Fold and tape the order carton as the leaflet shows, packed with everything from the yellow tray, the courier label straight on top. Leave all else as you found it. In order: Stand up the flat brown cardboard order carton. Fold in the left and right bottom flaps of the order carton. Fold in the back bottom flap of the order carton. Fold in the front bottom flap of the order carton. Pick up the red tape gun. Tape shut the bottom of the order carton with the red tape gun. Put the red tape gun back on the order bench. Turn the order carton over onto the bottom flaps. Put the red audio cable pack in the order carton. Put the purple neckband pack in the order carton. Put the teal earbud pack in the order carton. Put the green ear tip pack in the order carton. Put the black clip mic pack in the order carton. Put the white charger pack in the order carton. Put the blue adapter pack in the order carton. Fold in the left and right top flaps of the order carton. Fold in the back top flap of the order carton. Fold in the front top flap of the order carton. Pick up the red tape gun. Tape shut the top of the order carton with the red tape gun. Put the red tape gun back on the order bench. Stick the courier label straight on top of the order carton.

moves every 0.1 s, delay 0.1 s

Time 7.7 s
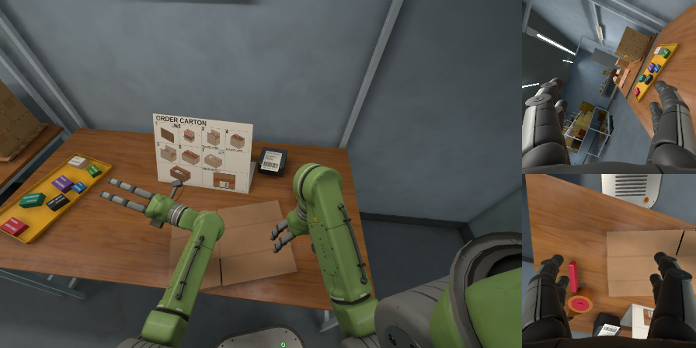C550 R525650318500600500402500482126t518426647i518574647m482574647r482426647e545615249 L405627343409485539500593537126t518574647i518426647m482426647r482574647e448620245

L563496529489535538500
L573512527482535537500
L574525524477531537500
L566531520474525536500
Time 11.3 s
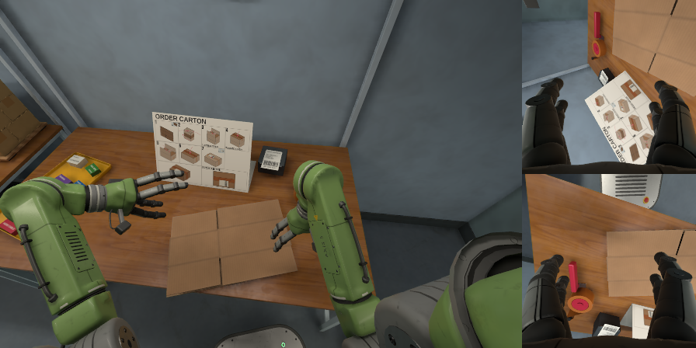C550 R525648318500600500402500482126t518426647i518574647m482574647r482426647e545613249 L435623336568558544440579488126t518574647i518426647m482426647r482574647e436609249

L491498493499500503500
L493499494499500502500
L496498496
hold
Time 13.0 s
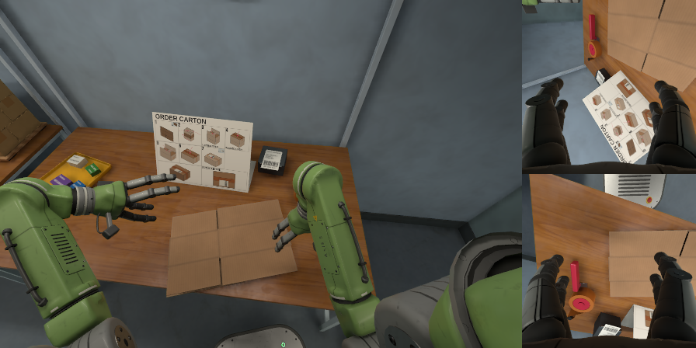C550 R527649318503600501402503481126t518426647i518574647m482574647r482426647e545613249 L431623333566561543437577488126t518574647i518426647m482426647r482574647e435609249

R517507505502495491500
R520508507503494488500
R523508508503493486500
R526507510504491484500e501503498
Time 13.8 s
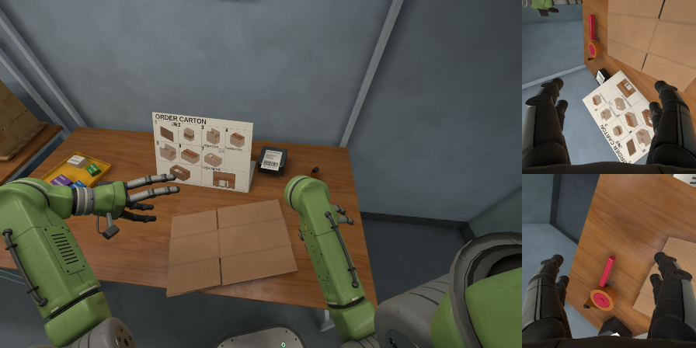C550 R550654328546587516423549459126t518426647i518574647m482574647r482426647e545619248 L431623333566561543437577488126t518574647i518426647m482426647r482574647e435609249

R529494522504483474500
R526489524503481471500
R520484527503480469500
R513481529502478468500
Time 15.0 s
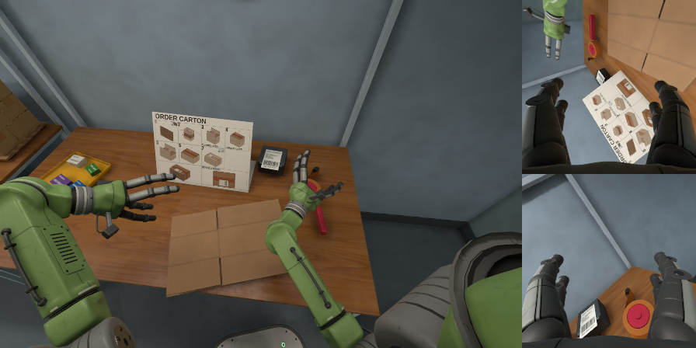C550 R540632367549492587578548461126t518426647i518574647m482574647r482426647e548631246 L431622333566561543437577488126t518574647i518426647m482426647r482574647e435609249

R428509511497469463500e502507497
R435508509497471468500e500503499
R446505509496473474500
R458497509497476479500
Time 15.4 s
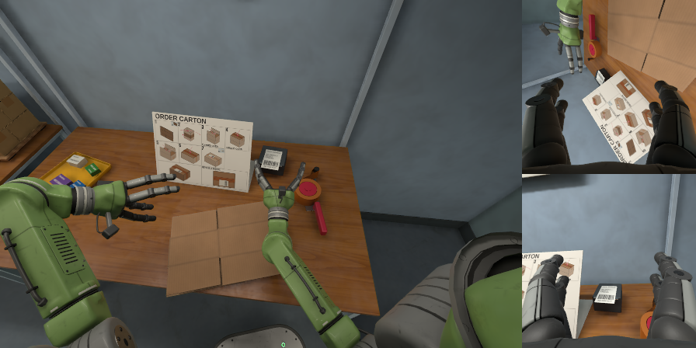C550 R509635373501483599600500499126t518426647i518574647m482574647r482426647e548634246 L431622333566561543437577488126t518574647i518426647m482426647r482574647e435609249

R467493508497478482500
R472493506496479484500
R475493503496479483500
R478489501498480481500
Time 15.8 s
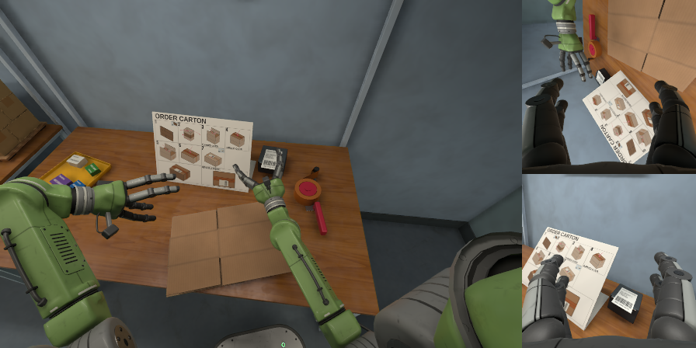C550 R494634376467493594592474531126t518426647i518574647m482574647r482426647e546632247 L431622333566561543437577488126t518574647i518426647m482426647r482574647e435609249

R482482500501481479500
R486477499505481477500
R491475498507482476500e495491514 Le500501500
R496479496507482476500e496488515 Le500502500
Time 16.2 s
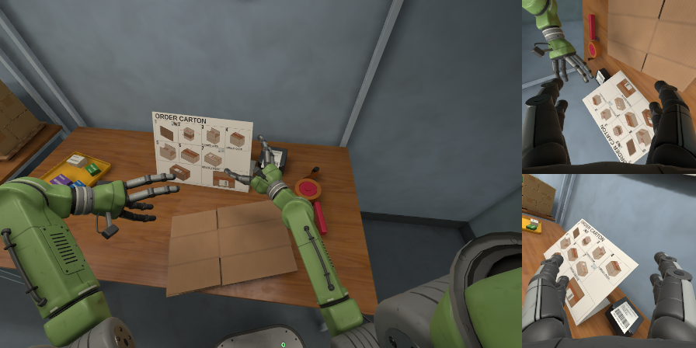C550 R486627376442505581567446551126t518426647i518574647m482574647r482426647e544629251 L431622333566561543437577488126t518574647i518426647m482426647r482574647e435609249

R500485493506482479500
R504493491505481482500
R507496489506481484500
R510497486506481485500
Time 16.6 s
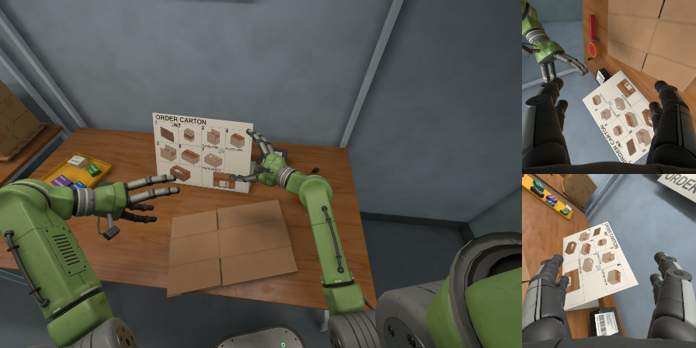C550 R486623373425518564532426559126t518426647i518574647m482574647r482426647e543627257 L431624333566561543437577488126t518574647i518426647m482426647r482574647e435610249

R513496484507481485500
R516496484509482486500
R518497483509482487500
R520497483510482487500
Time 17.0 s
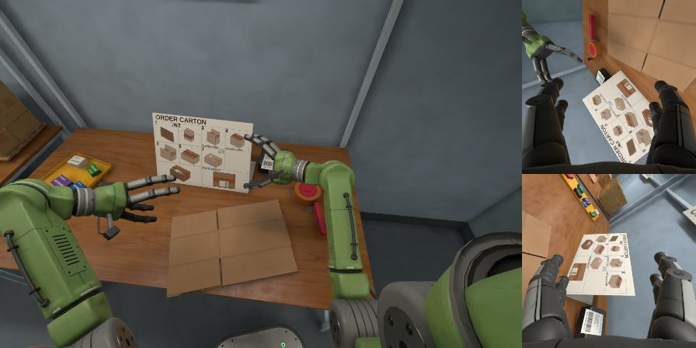C550 R491622366416529546500415553126t518426647i518574647m482574647r482426647e544625262 L431624333566561543437577488126t518574647i518426647m482426647r482574647e435610249

R522498484510483487500
R523499485511484487500
R523499485511485488500
R523499487511486488500
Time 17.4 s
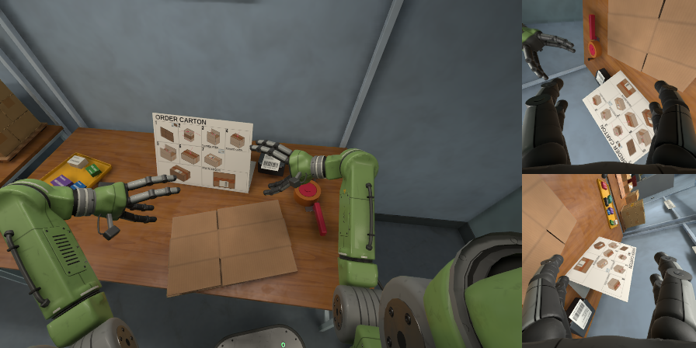C550 R501622359413539530472411535126t518426647i518574647m482574647r482426647e545623267 L431624333566561543437577488126t518574647i518426647m482426647r482574647e435610249

R523501488510487489500
R523501489510489490500
R523501491510490490500
R522501492509490490500
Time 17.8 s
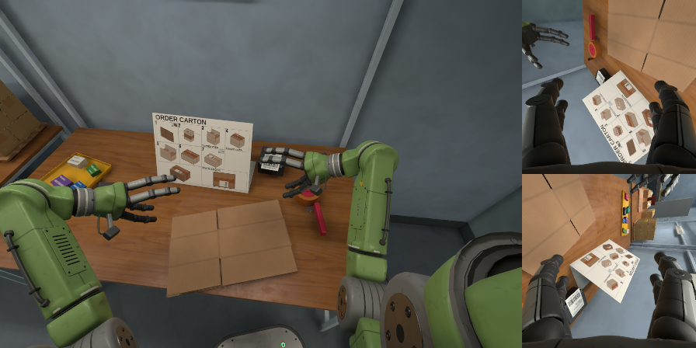C550 R511622354416549522453413514126t518426647i518574647m482574647r482426647e547621270 L431624333566561543437577488126t518574647i518426647m482426647r482574647e435610249

R520501493508491491500
R518501494507493493500
R515500496506494494500
R513501496505494494500
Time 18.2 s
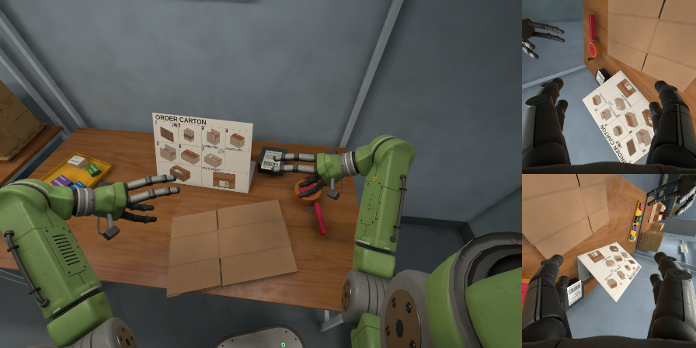C550 R519623351420557519442419498126t518426647i518574647m482574647r482426647e549618272 L431624333566561543437577488126t518574647i518426647m482426647r482574647e435610249

R511501497504496495500
R509499498503497497500
R506499498502498498500
hold
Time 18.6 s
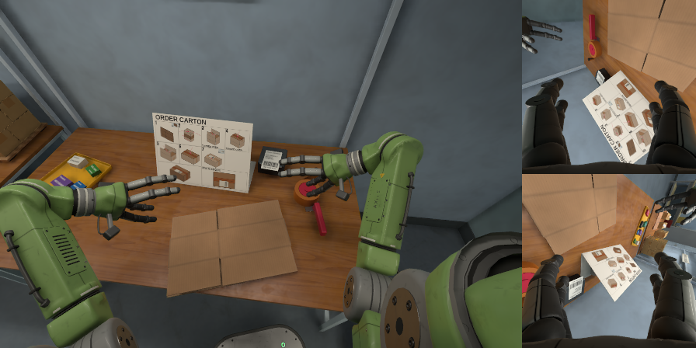C550 R524623351422561517437423489126t518426647i518574647m482574647r482426647e550617273 L431624333566561543437577488126t518574647i518426647m482426647r482574647e435610249

hold
R500500499
hold
R500501499 L500501499
R500506499e500503499 L500506499e500506500
R500513499e500508498 L500513499e500511500
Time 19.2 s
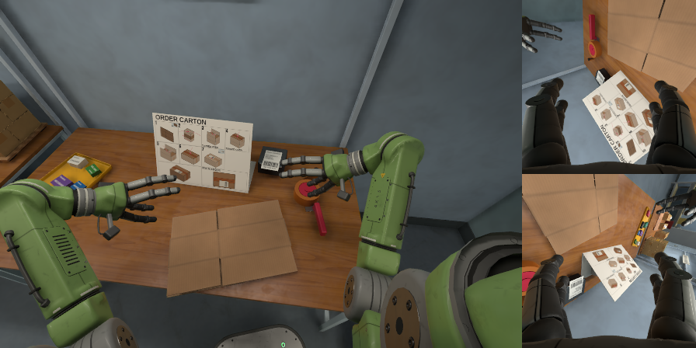C550 R524624350423561517437423489126t518426647i518574647m482574647r482426647e550617273 L431624333566561543437577488126t518574647i518426647m482426647r482574647e435610249

R500514499e500512499 L500514499e500513500
R500512499e500513500 L500512499e500512500
R500511499e500512500 L500511499e500512500
R500511499e500511500 L500511499e500512500
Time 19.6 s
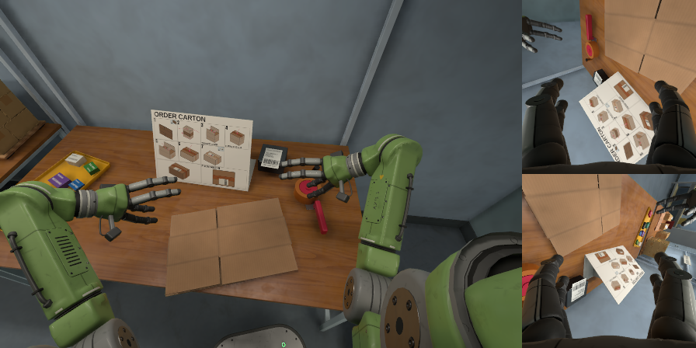C550 R524625350423561517437423489126t518426647i518574647m482574647r482426647e550617272 L431625333566561543437577488126t518574647i518426647m482426647r482574647e435611249

R500511499e500511500 L501511499e500512500
R500509499e500511501 L501510499e500511500
R500510499e501511501 L500510499e500511500
R501510499e500511500 L500510499e500511500
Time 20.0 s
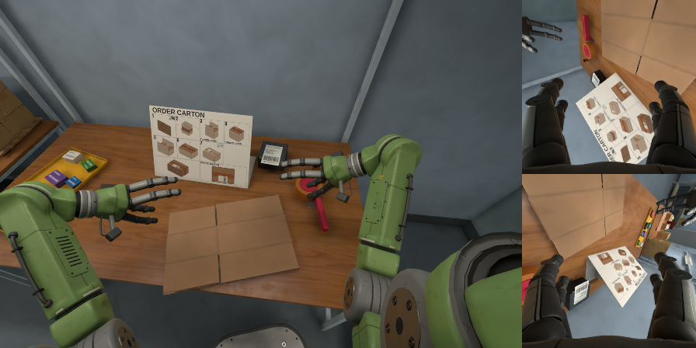C550 R524625350423561517437423489126t518426647i518574647m482574647r482426647e550617272 L431625333566561543437577488126t518574647i518426647m482426647r482574647e435611249

R500511498e500511500 L500510499e500511500
R500510499e500511500 L500510499e500511500
R500510499e500511501 L500510499e500511500
R500510499e500511501 L500510499e500511500
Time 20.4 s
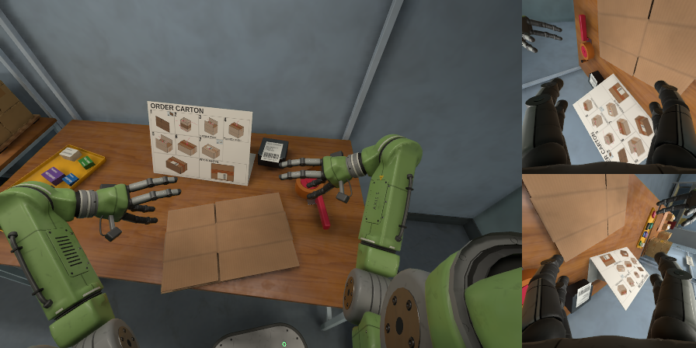C550 R524626350423561517437423489126t518426647i518574647m482574647r482426647e550617272 L431625333566561543437577488126t518574647i518426647m482426647r482574647e435611249

R500509499e500511501 L500510499e500511500
R500507499e501509501 L500507499e499510501
Re501507502 Le499507501
hold
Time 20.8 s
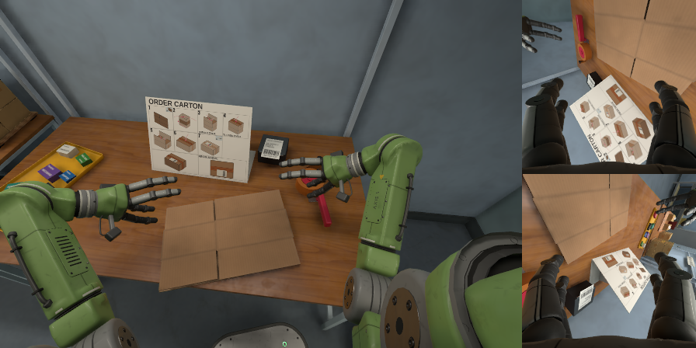C550 R524625350423561517437423489126t518426647i518574647m482574647r482426647e550617272 L431625333566561543437577488126t518574647i518426647m482426647r482574647e435611249

R501499499501500499500
hold
hold
R501522500498498507500 L491519500502500495500e494518503
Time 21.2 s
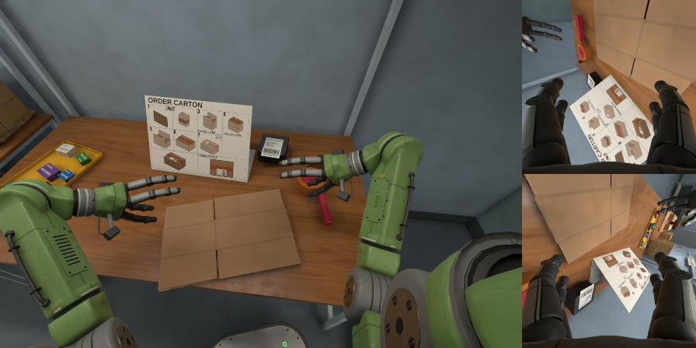C550 R524624350423561518437424489126t518426647i518574647m482574647r482426647e550617273 L431624333566561543437577488126t518574647i518426647m482426647r482574647e435611249

R503544501495496515500e502514502 L481537502503500489500e489524504
R503552502494496518500 L475544501503500486500
R503549502495496517500 L473540498502501487500
R503544499496497514500 L471539492501503487500
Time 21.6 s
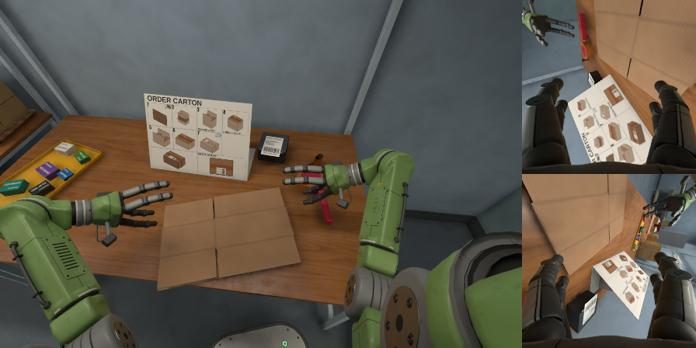C550 R525637351413548511451413491126t518426647i518574647m482574647r482426647e552620274 L424634334574550545448585491126t518574647i518426647m482426647r482574647e430616251

R503532499497498510500 L469534489500504488500
R502517499498499505500 L474525489500504491500
L482516491500503494500
L491508494
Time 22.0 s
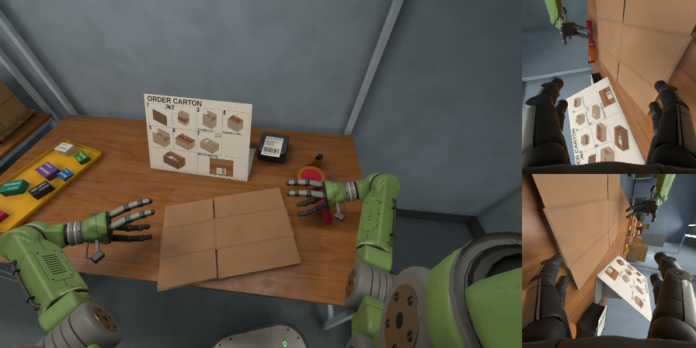C550 R526651351406533505467406494126t518426647i518574647m482574647r482426647e554624277 L412649330584535541464593494126t518574647i518426647m482426647r482574647e419617257

L498502497499501500500
hold
R501500499
hold
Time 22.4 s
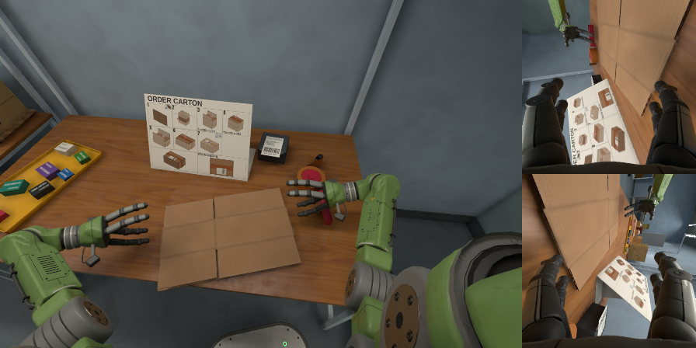C550 R526651351406534505466406494126t518426647i518574647m482574647r482426647e554624277 L410651329586533539466594494126t518574647i518426647m482426647r482574647e416616258

hold
hold
R500499498e500506500 Le500499500
hold
hold
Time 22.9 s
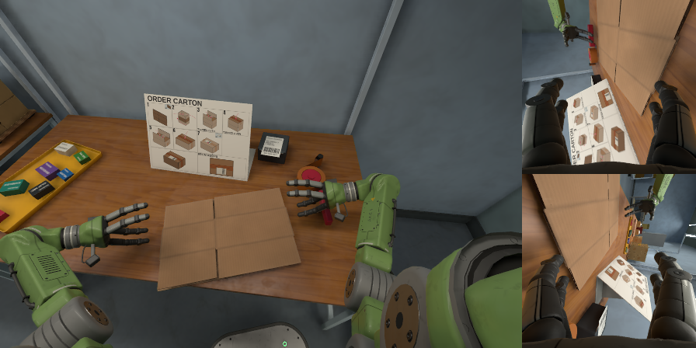C550 R526650351406534505466406494126t518426647i518574647m482574647r482426647e554624277 L410650329586534539466594494126t518574647i518426647m482426647r482574647e416615258

hold
hold
R498509498 L502509499
R496517497 L505517500
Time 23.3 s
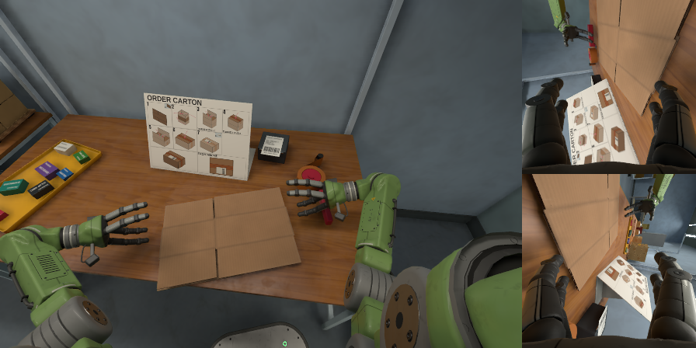C550 R526650351406534505466406494126t518426647i518574647m482574647r482426647e554625277 L410650329586534539466594494126t518574647i518426647m482426647r482574647e416615258

R496517497 L505517500
R498514498 L503513500
R498511499 L503511499
R498508499 L503509499
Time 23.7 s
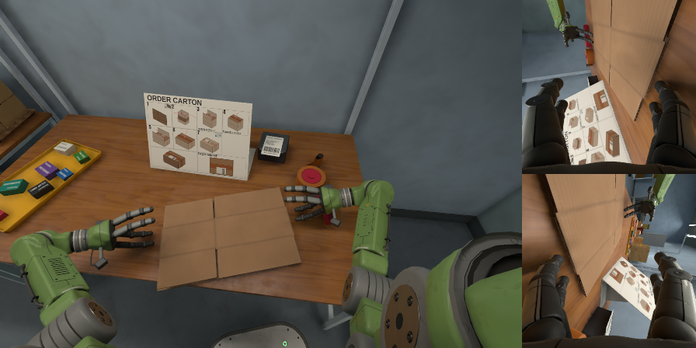C550 R524658350406533505466406494126t518426647i518574647m482574647r482426647e554627276 L412658330586533539466594494126t518574647i518426647m482426647r482574647e417619258

R499505499
Rt500497499 L501503499
Lt500505498
R499502499500500501500t500494498 Lt500506498
Rt500493498 Lt500507497
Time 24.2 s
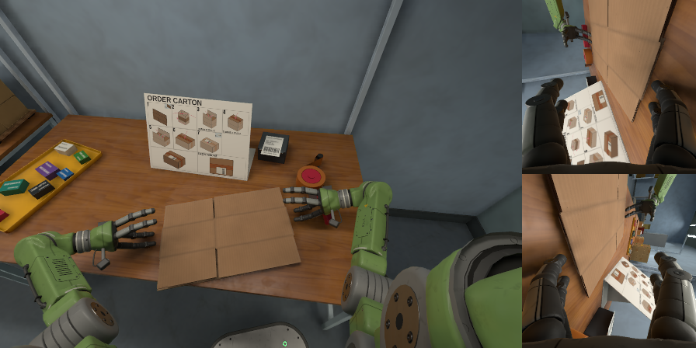C550 R524659350406534505466406494126t519430648i518574647m482574647r482427647e553628277 L412659330586534539465594494126t518569648i518426647m482426647r482573647e417620259

R498501498t500493497r500498499 L502501499500500499500t500508497r500502499
R494500498500500502500t500492497r500499500 L506500500500500498500t500509497
R491498497t500491497 L510499501t501509497r500502499
R490499496500500502500t500492497 L512500501501500498500t501509497
R490500497t500493497 L511501500r500499500
